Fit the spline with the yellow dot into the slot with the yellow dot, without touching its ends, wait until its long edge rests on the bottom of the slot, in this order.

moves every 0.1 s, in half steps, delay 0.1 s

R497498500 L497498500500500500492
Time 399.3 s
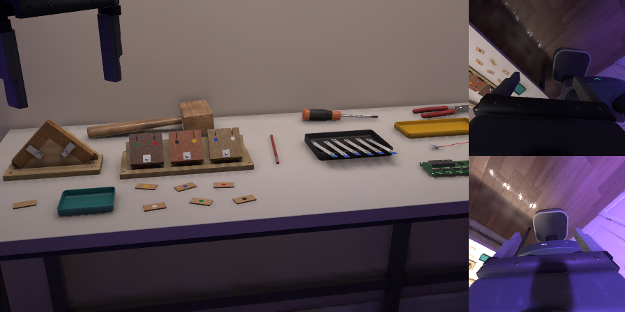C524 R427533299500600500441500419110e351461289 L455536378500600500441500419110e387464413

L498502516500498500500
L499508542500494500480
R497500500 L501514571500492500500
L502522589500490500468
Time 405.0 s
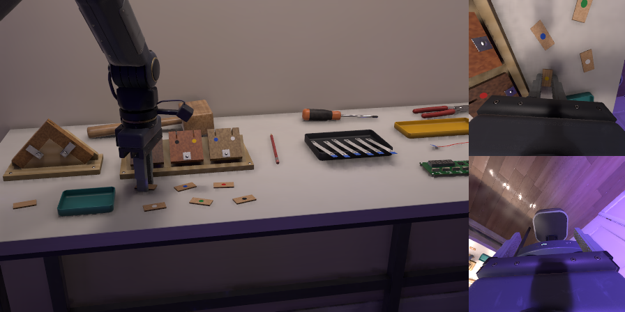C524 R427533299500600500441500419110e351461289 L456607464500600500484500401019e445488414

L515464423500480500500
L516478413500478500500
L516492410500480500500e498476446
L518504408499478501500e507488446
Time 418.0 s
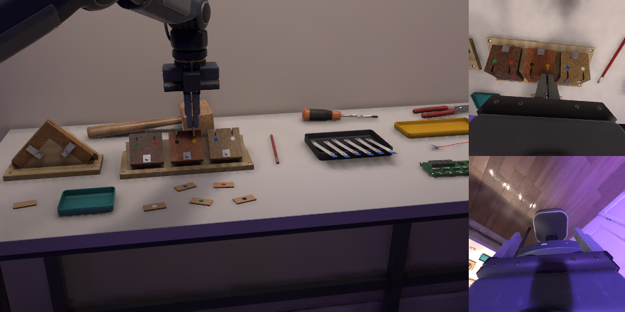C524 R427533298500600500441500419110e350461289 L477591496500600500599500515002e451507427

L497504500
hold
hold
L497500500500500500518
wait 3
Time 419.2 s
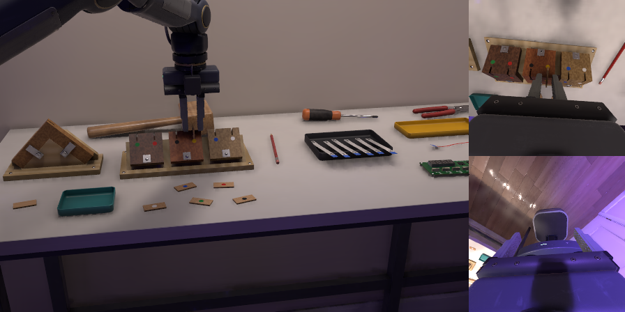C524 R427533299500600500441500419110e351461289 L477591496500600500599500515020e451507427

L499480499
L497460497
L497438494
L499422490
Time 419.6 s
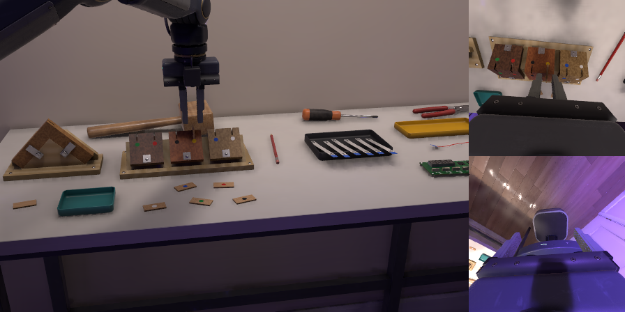C524 R427533299500600500441500419110e350461289 L478581496500600500599500515020e450503426

L499418487
L497430489
L499444493
L499466496
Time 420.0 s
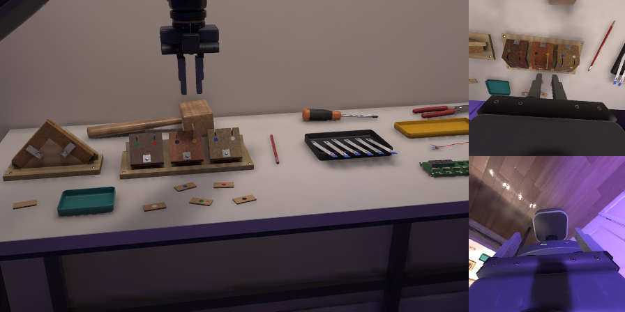C524 R427533298500600500441500419110e351461289 L478567494500600500599500515020e447496423

L497484497
hold
L497498500
hold
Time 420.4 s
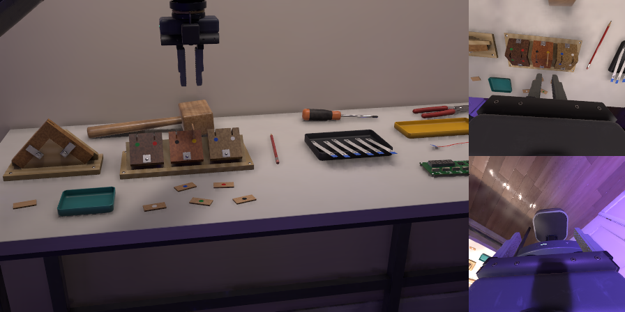C524 R427533299500600500441500419110e351461289 L478566493500600500599500515020e446496423

hold
hold
hold
hold
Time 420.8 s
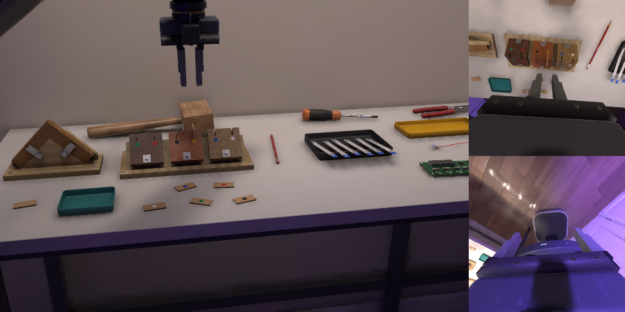C524 R427533299500600500441500419110e351461289 L478566493500600500599500515020e446496423

hold
hold
hold
hold
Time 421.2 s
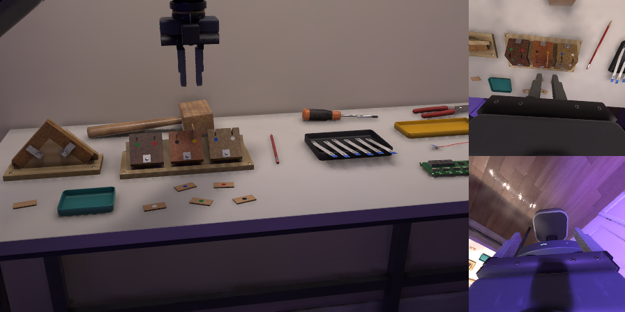C524 R427533299500600500441500419110e351461289 L478566493500600500599500515020e446496423

hold
hold
hold
hold
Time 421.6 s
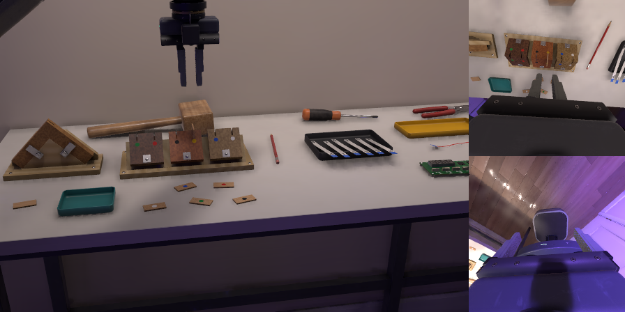C524 R427533299500600500441500419110e351461289 L478566493500600500599500515020e446496423

hold
hold
hold
hold
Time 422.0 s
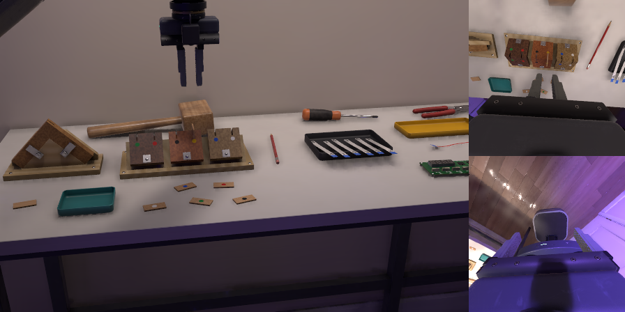C524 R427533299500600500441500419110e351461289 L478566493500600500599500515020e446496423

hold
hold
hold
hold
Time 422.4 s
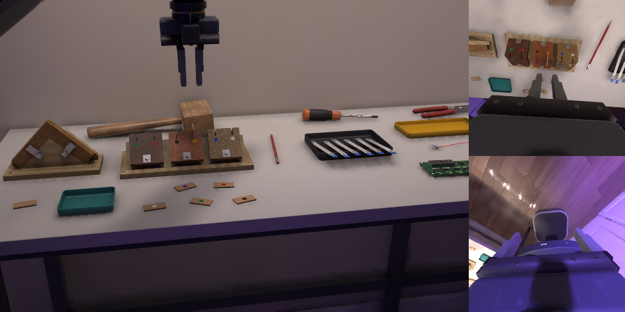C524 R427533299500600500441500419110e351461289 L478566493500600500599500515020e446496423

done
